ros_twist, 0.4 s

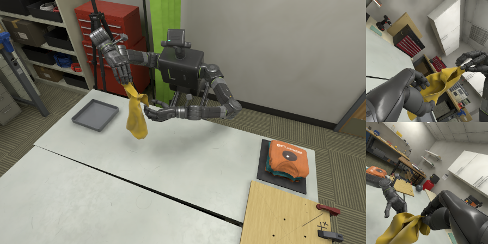R 657 -42 462, 21 37 -91, 45 78 42, 0, tips 12 38 125, 22 46 124, 2 48 126, -13 47 121, -28 49 109. L 633 37 326, -29 -96 3, -96 29 0, 38, tips 15 -21 124, 21 -74 126, 4 -74 126, -12 -74 122, -28 -76 109. Base. Camera 1309 436 1026, -65 -22 -73, -34 94 2

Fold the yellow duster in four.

right_twist: {linear: {x: 0.000, y: 0.000, z: 0.000}, angular: {x: 0.00, y: 0.00, z: 0.00}}
right_gripper: {position: 0.000}
right_thumb: {thumb_x: 0.000, thumb_y: 0.000, thumb_z: 0.000}
right_index: {index_x: 0.000, index_y: 0.000, index_z: 0.000}
right_middle: {middle_x: 0.000, middle_y: 0.000, middle_z: 0.000}
right_ring: {ring_x: 0.000, ring_y: 0.000, ring_z: 0.000}
right_little: {little_x: 0.000, little_y: 0.000, little_z: 0.000}
left_twist: {linear: {x: -0.012, y: -0.038, z: 0.003}, angular: {x: 0.00, y: 0.00, z: 0.00}}
left_gripper: {position: 0.038}
left_thumb: {thumb_x: 0.000, thumb_y: 0.000, thumb_z: 0.000}
left_index: {index_x: 0.000, index_y: 0.000, index_z: 0.000}
left_middle: {middle_x: 0.000, middle_y: 0.000, middle_z: 0.000}
left_ring: {ring_x: 0.000, ring_y: 0.000, ring_z: 0.000}
left_little: {little_x: 0.000, little_y: 0.000, little_z: 0.000}
cmd_vel: {linear: {x: 0.000, y: 0.000}, angular: {z: 0.000}}
